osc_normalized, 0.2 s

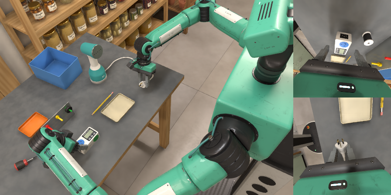R 553 -66 921, -9 25 -96, 99 -1 -10, 28. L 634 360 928, -2 -50 -87, 100 -4 0, 85. Base. Camera 83 603 1863, 35 -50 -79, -86 -51 -5

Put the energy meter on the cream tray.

[0.000, 0.000, 0.000, 0.000, 0.000, 0.000, 1.00, -0.001, -0.021, -0.069, 0.012, 0.008, 0.000, -0.54, 0.000, 0.000, 0.000]
